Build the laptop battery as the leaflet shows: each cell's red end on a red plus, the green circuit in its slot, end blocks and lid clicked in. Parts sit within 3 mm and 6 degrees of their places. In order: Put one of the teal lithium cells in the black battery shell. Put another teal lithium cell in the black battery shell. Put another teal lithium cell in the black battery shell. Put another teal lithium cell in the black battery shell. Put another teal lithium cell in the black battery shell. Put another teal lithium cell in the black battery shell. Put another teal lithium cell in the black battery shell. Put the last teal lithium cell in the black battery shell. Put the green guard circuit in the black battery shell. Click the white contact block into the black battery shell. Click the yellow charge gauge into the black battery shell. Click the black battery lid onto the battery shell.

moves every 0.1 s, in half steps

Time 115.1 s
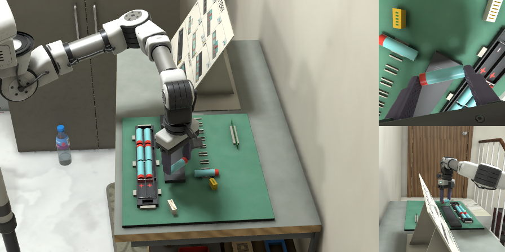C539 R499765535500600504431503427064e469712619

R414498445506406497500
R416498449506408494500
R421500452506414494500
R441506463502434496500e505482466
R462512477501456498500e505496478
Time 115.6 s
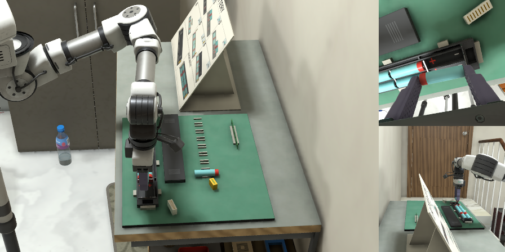C539 R478766522499600508503508400064e470704608

R482512490500478500500
R493510496
hold
hold
hold
R500506500
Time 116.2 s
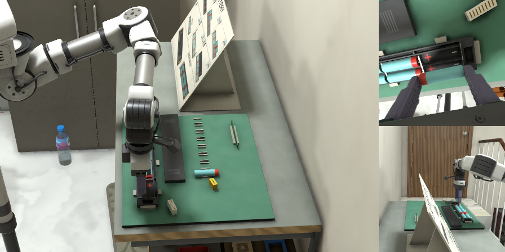C539 R477768522499600508509509401064e471704607

R498514499
R498516499
R500512500
R501508498
R500504496
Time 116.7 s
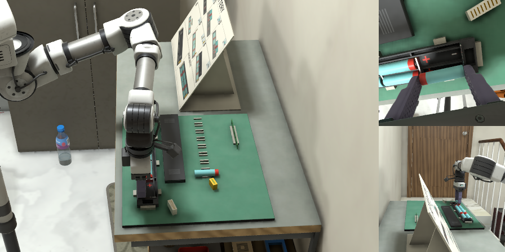C539 R476771521499600509509509401064e471705607

R500504496498500499500
R500504500
R500508500496500498500
R500510500496500500510
R500506500497500501508
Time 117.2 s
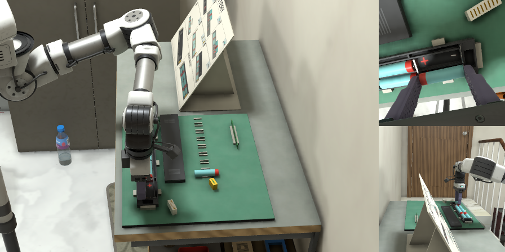C539 R476772521499600507509507401064e471706608

R500502500
hold
hold
hold
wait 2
R500492500
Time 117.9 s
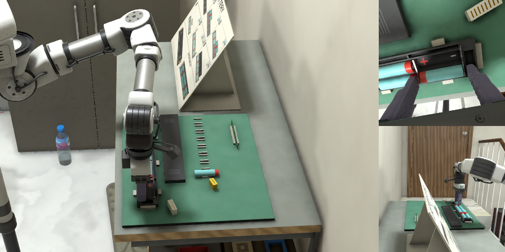C539 R476772521499600506509506401072e471707608

R500482500500500500510
R502472501498502499500
R509468505500508500500
R529478514499530502500
R552492522498554504500
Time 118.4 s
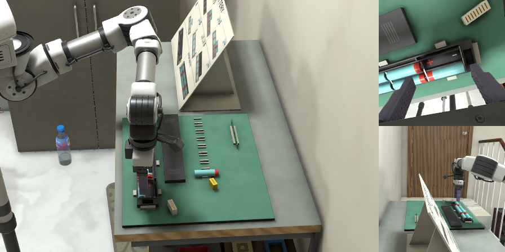C539 R480766523499600505495505400082e470705609

R576502533496580503500
R591502539495598504500
R599500544495608504500
R601500545496610503500
R599500544496608503500
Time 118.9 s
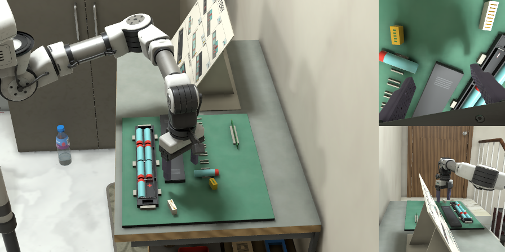C539 R504766533500600502419501441082e470714616

R596502542496606500500
R577506534496584500500
R551510524498558499500
R526512510500532500500
R510508503
